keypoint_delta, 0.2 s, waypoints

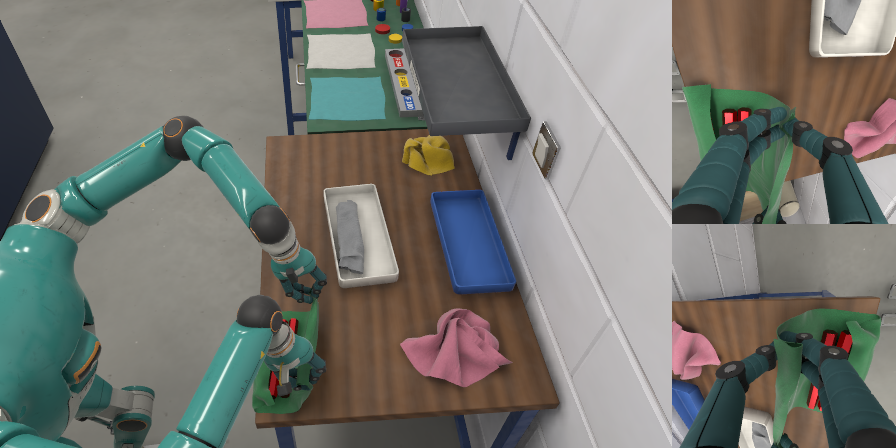R -62 954 471, 29 96 2, -96 29 -7, 0, tips 0 -7 146, 12 3 147, -12 5 148. L -63 947 666, 28 96 2, 96 -28 5, 0, tips 0 7 147, 12 -5 148, -12 -5 148. Base. Camera 1045, -1 74 68, 100 1 0

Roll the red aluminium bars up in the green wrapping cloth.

R508511500511495500511497500t500511495i500493497m500491496 L514510502511495500511497500t500489495i500510496m500510496 B500500500
